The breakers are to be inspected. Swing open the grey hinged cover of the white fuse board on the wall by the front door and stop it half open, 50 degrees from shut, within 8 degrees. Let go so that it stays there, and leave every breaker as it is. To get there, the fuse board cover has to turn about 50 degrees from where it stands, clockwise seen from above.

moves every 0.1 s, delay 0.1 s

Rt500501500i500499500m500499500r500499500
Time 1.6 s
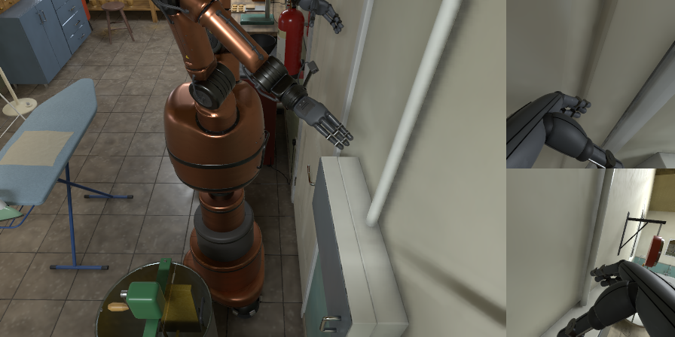C544 R550625413573567486514465407081t513490603i518589604m503590605r489590602e453564470 L554604515517549414406481471081t513510603i518411604m503411605r489410602e471564603

R498503495t500512501i500488501m500488500r500488500
R496507486501500501500t500512501i500486501
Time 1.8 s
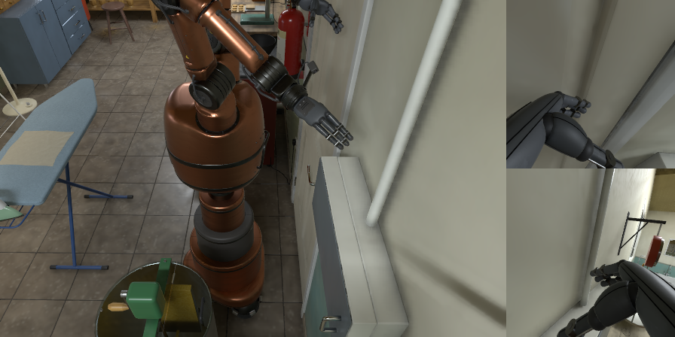C544 R550625413573567486514465407081t513491604i518587605m503589605r489589602e453564470 L554604515517549414406481471081t513510603i518411604m503411605r489410602e471564603

R493512475503501501500t500514500i500487500m500488500r500489500
R491518467504501501500t500512500i500489500m500488500r500489500
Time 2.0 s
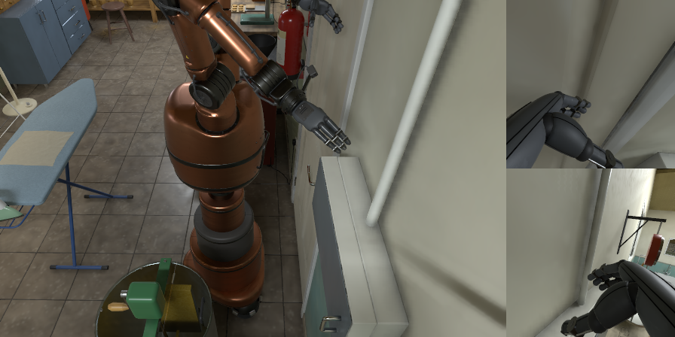C544 R548628407572568487514467407061t513502604i518575605m503578605r490578602e455565467 L554604515517548414406481471081t513510603i518411604m503411605r489410602e471564603

R488520461504501501500t500506500i500495500m500489500r500489500
R486522457504501501500t500506500i500495500m500495500r500495500
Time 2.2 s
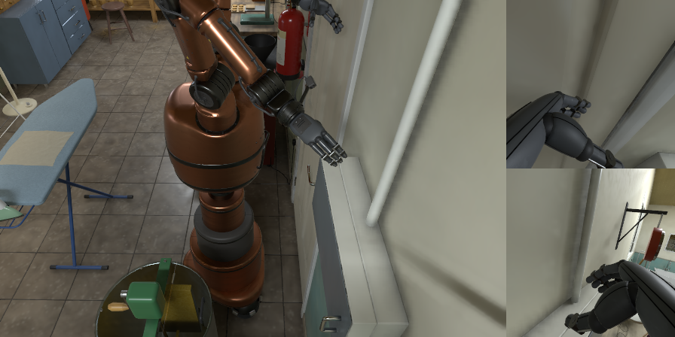C544 R545633399572569489514470406049t513509604i518569605m503570605r490570602e458566463 L554604515517549414406481471081t513510603i518411604m503411605r489410602e471564603

R485522455504501501500t500502500i500499500m500500499r500497500
R484522454504501501500t500512499i500494499m500499499
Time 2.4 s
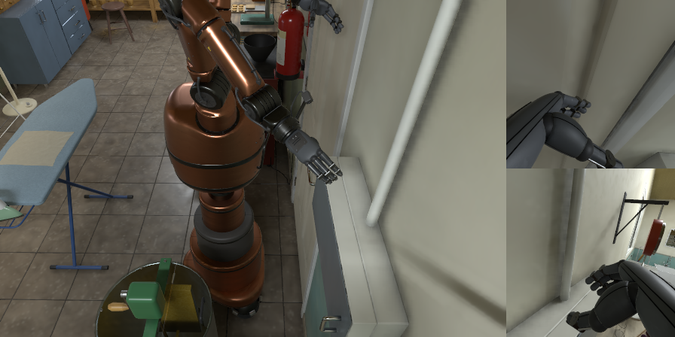C544 R542638389572569491514473405045t513511604i518568605m503569605r490569602e462567459 L554604515517549414406481471081t513510603i518411604m503411605r489410602e471564603

R484522453504502502500t500501500i500499500m500499500
R484521453504502502500t501509499i500494500m500496500
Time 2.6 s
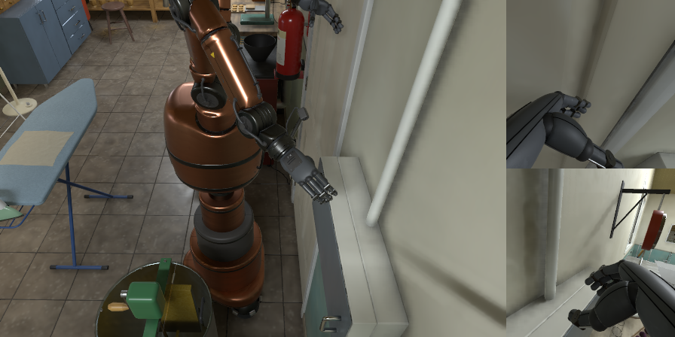C544 R539643379571570492513476404038t513516604i518565605m503568605r490568602e472568455 L554604515517548414406481471081t513510603i518411604m503411605r489410602e471564603

R484522454504502501500t500496500i500501500m500499500
R484523455505501501500
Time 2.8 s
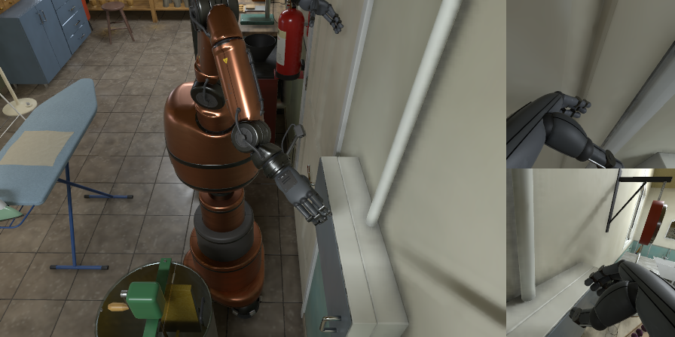C544 R536646371570571493513478403036t513517604i518564605m503566605r490568602e478570454 L554604515517548414406481471081t513510603i518411604m503411605r489410602e471564603

R485523454505501501500i500503500
R485523454505502501500
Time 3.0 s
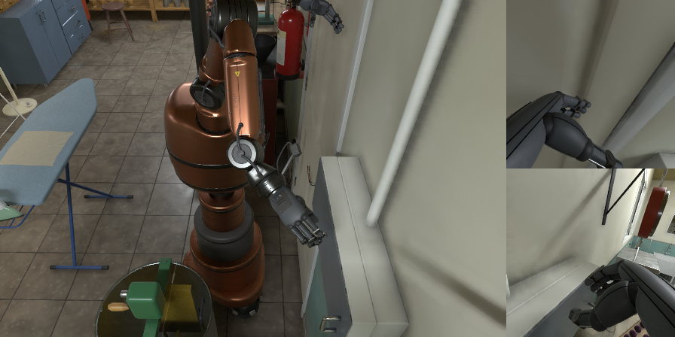C544 R532653359569572496513483402041t513513604i518566605m503567605r490568602e492579444 L554604515517548414406481471081t513510603i518411604m503411605r489410602e471564603

R486524455505502501500
R487525455505502502500
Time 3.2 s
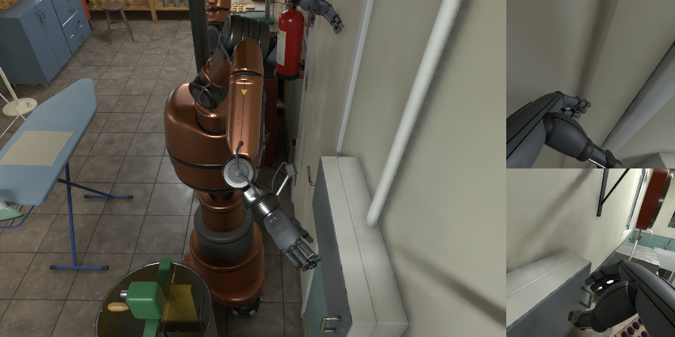C544 R529658349568573499512487401042t513512604i518566605m503567605r490568602e496588437 L554604515517549414406481471081t513510603i518411604m503411605r489410602e471564603

R490525457505502502500
R493524460505502501500
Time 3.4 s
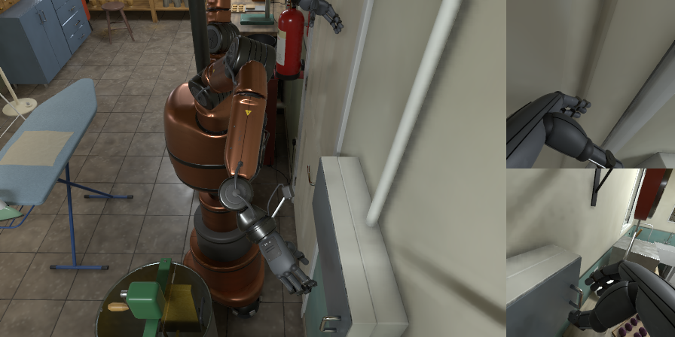C544 R527664339567575501511492401042t513512604i518566605m503567605r490568602e498597430 L554604515517549414406481471081t513510603i518411604m503411605r489410602e471564603

R497522466504502501500
R499519473504502501500
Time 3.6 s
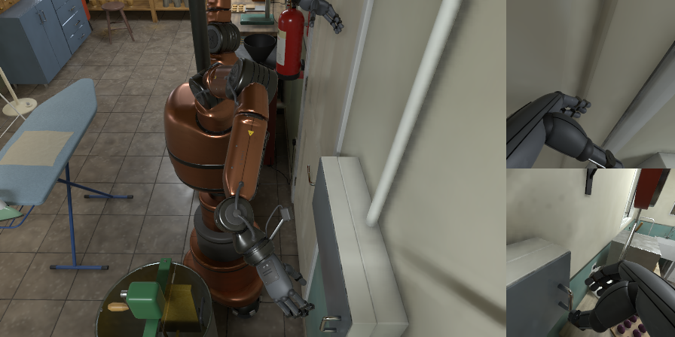C544 R526668333566575503510495401042t513512604i518566605m503567605r490568602e498602426 L554604515517549414406481471081t513510603i518411604m503411605r489410602e471564603

R501515481503501501500
R502511487502501501500
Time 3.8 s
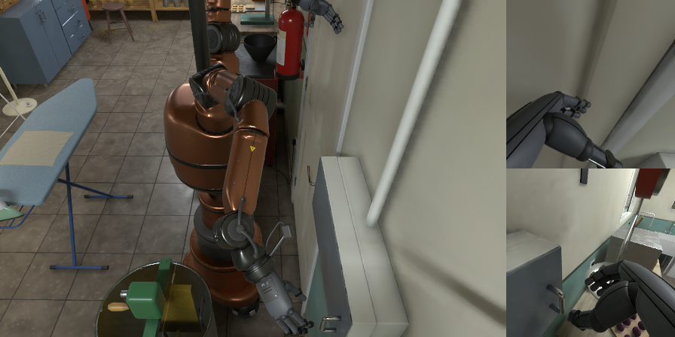C544 R526673327565575505509499400042t513512604i518566605m503567605r490568602e497614420 L554604515517549414406481471081t513510603i518411604m503411605r489410602e471564603

R502506493
hold
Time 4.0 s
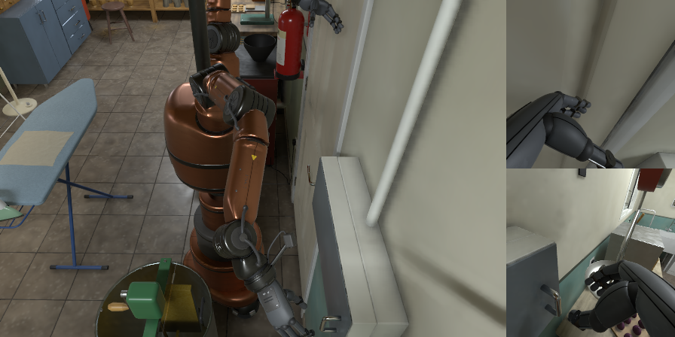C544 R526674325565576506509500400042t513512604i518566605m503567605r490568602e497616419 L554604515517549414406481471081t513510603i518411604m503411605r489410602e471564603

hold
R500499500
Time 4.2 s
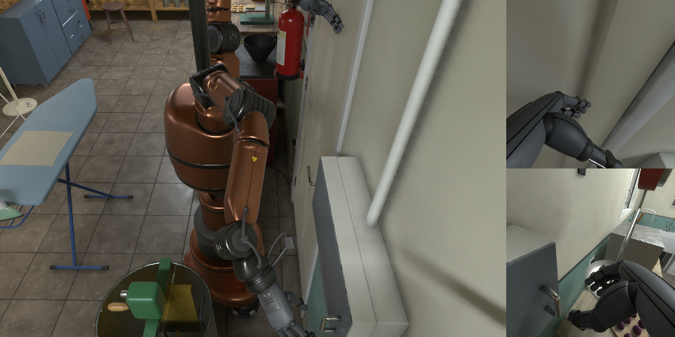C544 R526675325565576505509500400042t513512604i518566605m503567605r490568602e497617419 L554604515517549414406481471081t513510603i518411604m503411605r489410602e471564603

hold
R502502501t500505500i500495500m500496500r500495500
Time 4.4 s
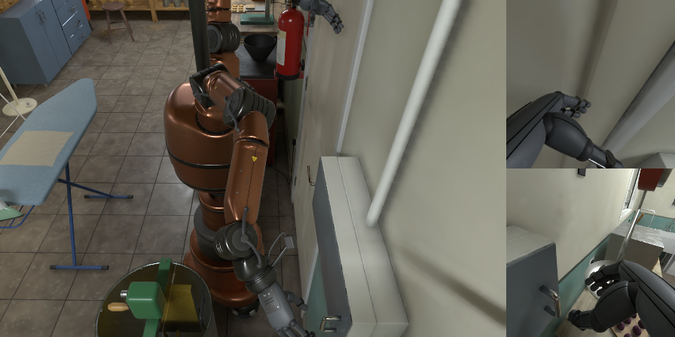C544 R526675325565576505509500400042t513512604i518566605m503567605r490568602e497617419 L554604515517549414406481471081t513510603i518411604m503411605r489410602e471564603

R510509504
R518517508t500505500i500495500m500496500r500495500
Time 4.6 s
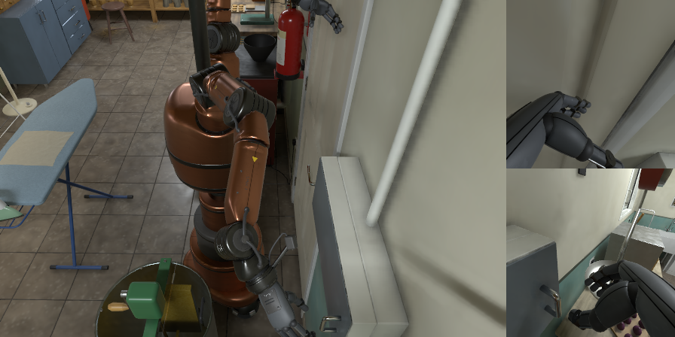C544 R528676326565576505509500400036t513515604i518563605m503564605r490564602e498617419 L554604515517549414406481471081t513510603i518411604m503411605r489410602e471564603

R522521508t500504500i500495500m500496500r500494500
R521521506t500504500i500495500m500496500r500495500
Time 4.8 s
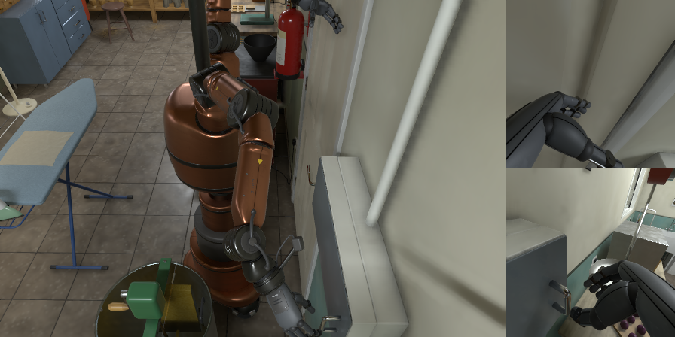C544 R533681327565576505508500400031t513517604i518560605m503562605r490561602e500619420 L554604515517549414406481471081t513510603i518411604m503411605r489410602e471564603

R516517504i500495500m500496500r500494500
R511512502t500503500i500495500m500496500r500494500
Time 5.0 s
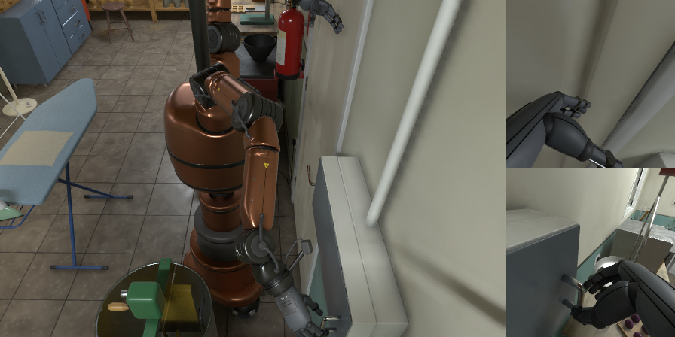C544 R536684328565576505508500400027t513519604i518558605m503560605r490558602e501620420 L554604515517549414406481471081t513510603i518411604m503411605r489410602e471564603

R505506501t500503500i500495500m500496500r500494500
R501501500t500504500i500495500m500496500r500494500
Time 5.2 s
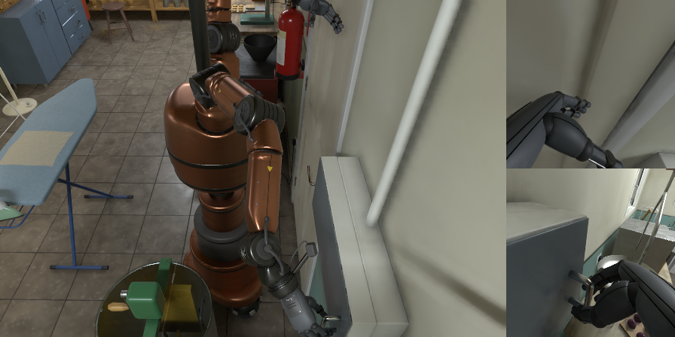C544 R538687328565576505509500400022t513521604i518554605m503557605r490554602e503622420 L554604515517549414406481471081t513510603i518411604m503411605r489410602e471564603

Rt500504500i500495500m500496500r500494500
Rt500504500i500495500m500496500r500494500
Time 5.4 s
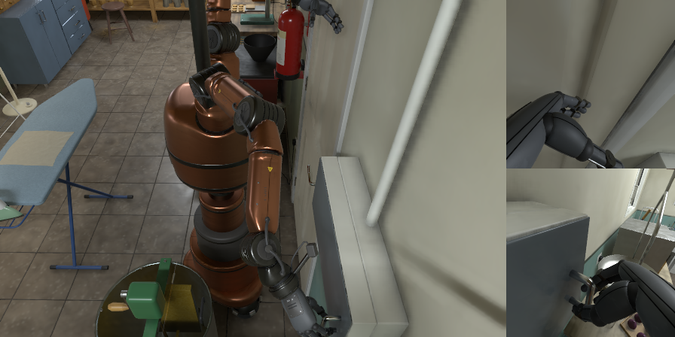C544 R538687328565576505508500400017t513523604i518551605m503554605r490550603e503622420 L554604515517549414406481471081t513510603i518411604m503411605r489410602e471564603

Rt500504500i500495500m500496500r500494500
Rt500504500i500495500m500496500r500494500
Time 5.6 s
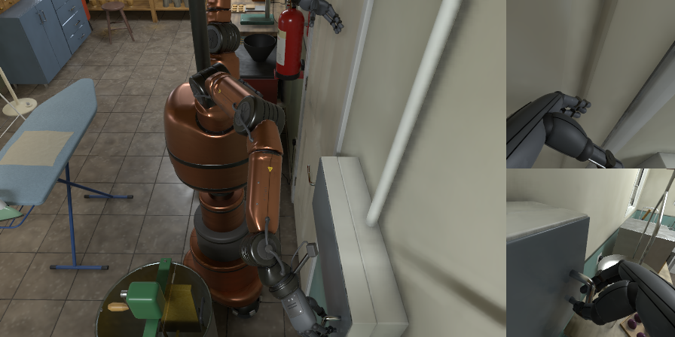C544 R538687328565576505508500400012t513526604i518548605m503552605r490546603e503622420 L554604515517549414406481471081t513510603i518411604m503411605r489410602e471564603

Rt500504500i500495500m500496500
Rt500504500i500495499m500496500
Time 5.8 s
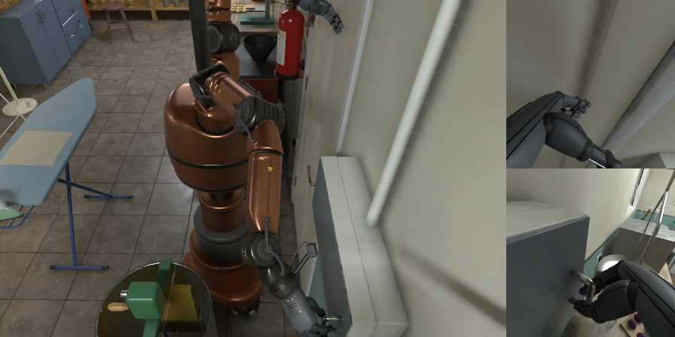C544 R538687328565576505508500400007t513528604i518545606m503550605r489543603e503622420 L554604515517549414406481471081t513510603i518411604m503411605r489410602e471564603

Rt500504500i500496499m500496500r500499499
R498500501t500504500i500498500m500501500
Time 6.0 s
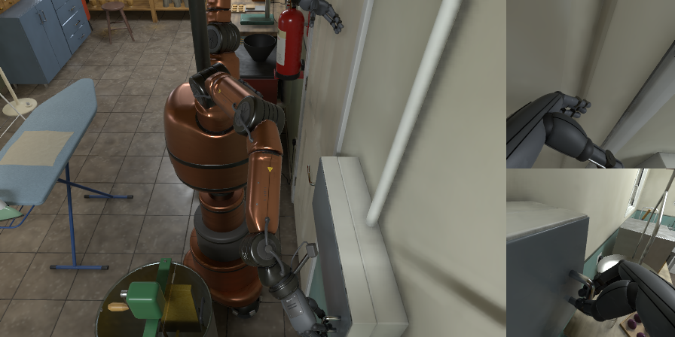C544 R538687328565576505508500400003t513530604i518542605m503548605r489543603e503622420 L554604515517549414406481471081t513510603i518411604m503411605r489410602e471564603

R493500502500501500500t500504500
R485499503500504500500t499505500i500501500e501492503
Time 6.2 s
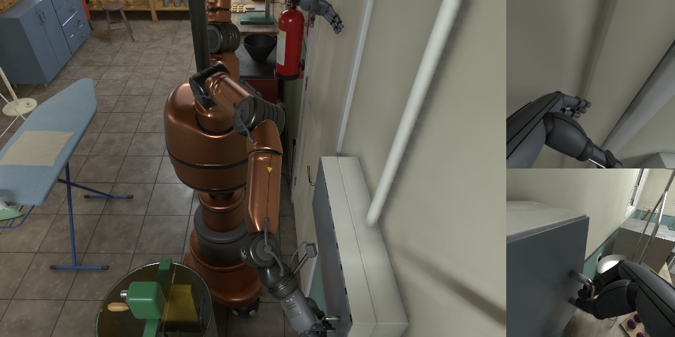C544 R537687328565576505508500400002t513532605i518544606m503550605r489543602e502622420 L554604515517549414406481471081t513510603i518411604m503411605r489410602e471564603

R476499505500507500500t500506498i499494498m500497499e501487504
R467499507500509500500t501515493i499487494m500494498r501498499e498483504
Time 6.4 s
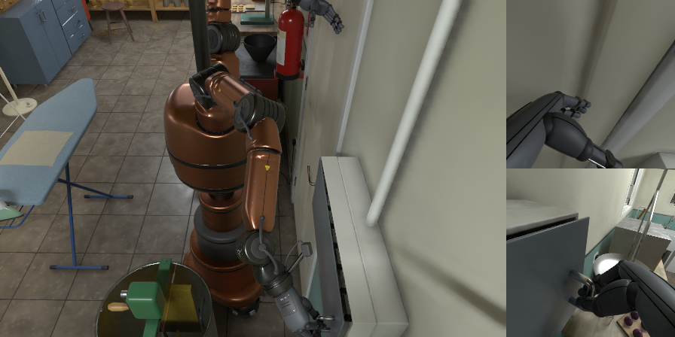C544 R532687329565576501503500400002t513533605i518544606m503549605r489543602e503619421 L554604515517549414406481471081t513510603i518411604m503411605r489410602e471564603

R459499510500511500500t503524487i498481491m500491496r501496498
R455499513500512500500t503525487
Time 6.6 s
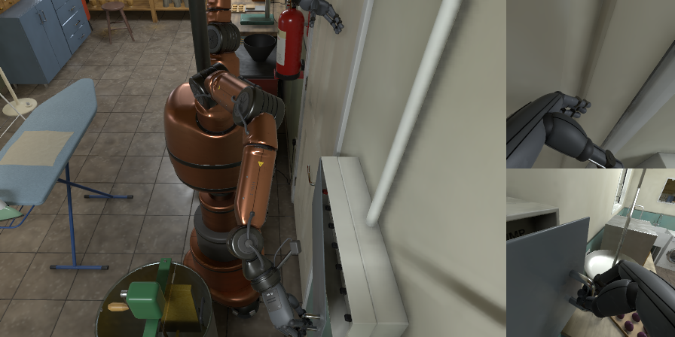C544 R523687330565576496494500400000t513534604i519540605m503548605r490543602e501614422 L554604515517549414406481471081t513510603i518411604m503411605r489410602e471564603

R455498516500513499500i497486494
R456498518500513499500i498486493
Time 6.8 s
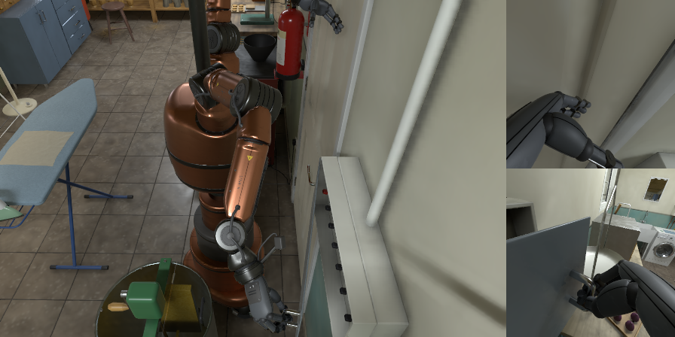C544 R515687332565576491487500401000t513535604i518541605m503548605r489543602e501612423 L554604515517549414406481471081t513510603i518411604m503411605r489410602e471564603

R457498521500513500500i498484492r501495498e497483507
R458498523500513500500m501493497e499484508
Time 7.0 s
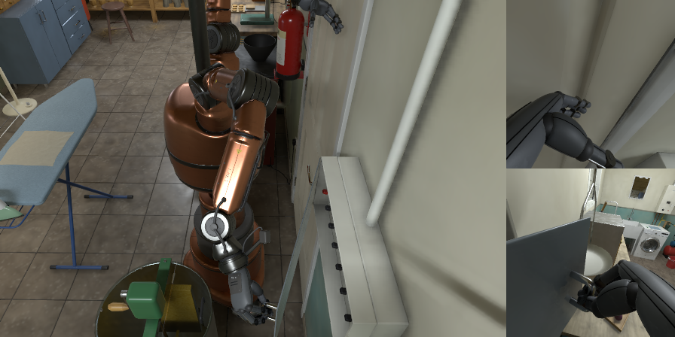C544 R506687336564575485477500403000t513535604i517541605m503547604r489543602e499607424 L554604514517549414406481471081t513510603i518411604m503411605r489410602e471564603

R459498525500513499500e497485507
R460498527500513499500e497486507
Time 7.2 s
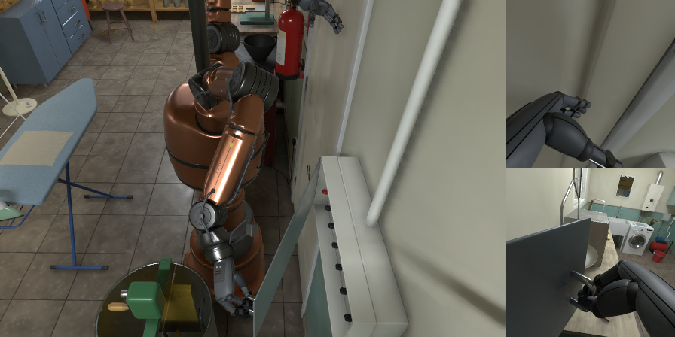C544 R494687342561575476465499406000t512535604i517541605m503547605r489544602e499603426 L554604514517549414406481471081t513510603i518411604m503411605r489410602e471564603

R462498529500513500500e498486508
R464498531500513500500e497487508
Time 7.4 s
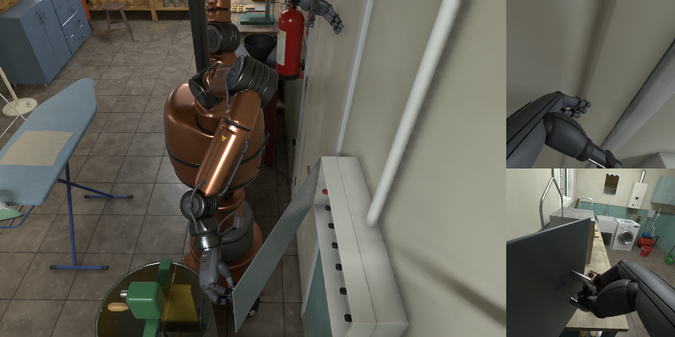C544 R487687346559576472458499409000t512535603i517541605m503547605r489544602e498601427 L554604514517549414406481471081t513510603i518411604m503411605r489410602e471564603

R466497533500513499500e497488507
R468497534500513499500e498489507
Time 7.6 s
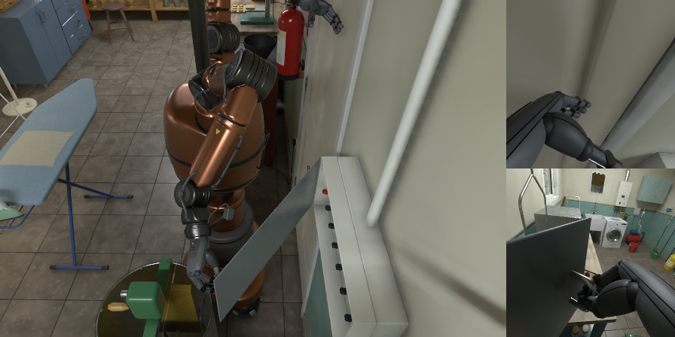C544 R476687354555576465446499416000t512535603i517541605m503547605r489544602e498597429 L554604514517549414406481471081t513510603i518411604m503411605r489410602e471564603

R472497533500511499500r501493497e499491506
R477497530500510499500
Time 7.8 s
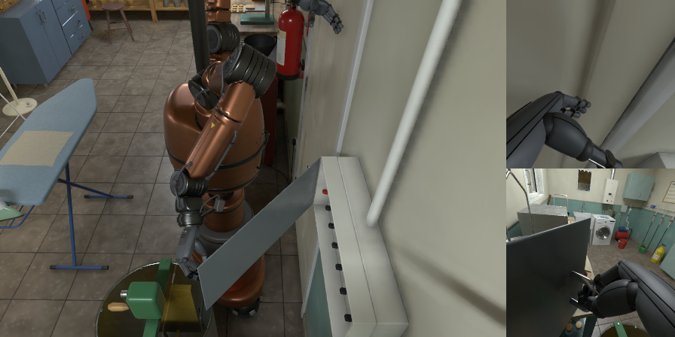C544 R469687361552576460439500421000t512535603i517541605m503547605r489544602e497596431 L554604514517549414406481471081t513510603i518411604m503411605r489410602e471564603

R483497525500508499500
R488498520500506500500
